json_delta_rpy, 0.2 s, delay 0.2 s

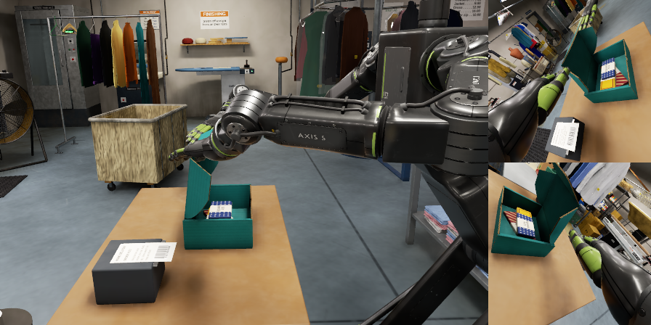R 554 -252 139, 18 21 -96, 56 78 27, 28, tips 55 104 75, 27 141 100, 4 153 102, -18 145 97, -40 123 85. L 532 244 193, 18 -19 -96, -47 84 -26, 28, tips 55 -104 75, 26 -140 101, 5 -153 102, -18 -145 97, -40 -123 85. Base. Camera 467 974 458, 0 -96 -28, -100 1 -2

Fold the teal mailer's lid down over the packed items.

{"right": {"position": {"x": 14.3, "y": 8.9, "z": 3.2}, "rotation": {"roll": -1.4, "pitch": -2.8, "yaw": 3.8}}, "left": {"position": {"x": 21.2, "y": -6.6, "z": -15.9}, "rotation": {"roll": 0.7, "pitch": -2.1, "yaw": -2.1}, "grip": 0.30}}
